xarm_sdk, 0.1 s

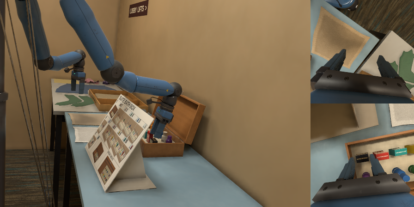R 518 -304 920, -28 12 -95, 39 92 0, 46. L 490 430 981, 0 0 -100, 0 100 0, 94. Base. Camera -420 -1286 1344, 67 72 -20, 74 -66 11
right.set_servo_cartesian([517.5, -304.2, 919.6, 179.8, -17.5, 157.3])
right.set_gripper_position(417)
left.set_servo_cartesian([490.0, 430.2, 981.4, -180.0, 0.0, -180.0])
left.set_gripper_position(850)
base.move(0.0, 0.0, 0.0)

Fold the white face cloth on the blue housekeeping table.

right.set_servo_cartesian([518.3, -303.4, 941.3, 180.0, -17.0, 156.7])
left.set_servo_cartesian([489.9, 430.1, 981.5, -180.0, 0.0, -180.0])
base.move(0.1, -0.2, 0.0)
